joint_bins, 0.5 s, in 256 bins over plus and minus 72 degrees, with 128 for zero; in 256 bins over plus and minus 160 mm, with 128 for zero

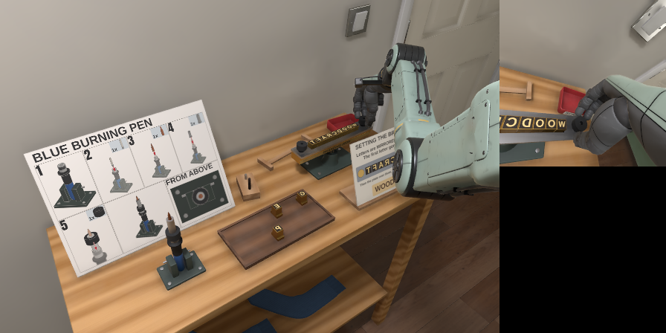R joints 25 36 68 8 -68 -14, 758 -267 942, 1 0 -100, 98 -21 1, 30, tips 14 31 148, 31 78 150, 9 83 150, -13 51 69. Torso joints 716. Base. Camera -63 294 1532, 75 -19 -63, -26 -96 -2

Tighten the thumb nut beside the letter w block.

136 144 97 164 118 56 83 130 128 128 127 128 128 128 126 128 128 127 134 128 128 128 128
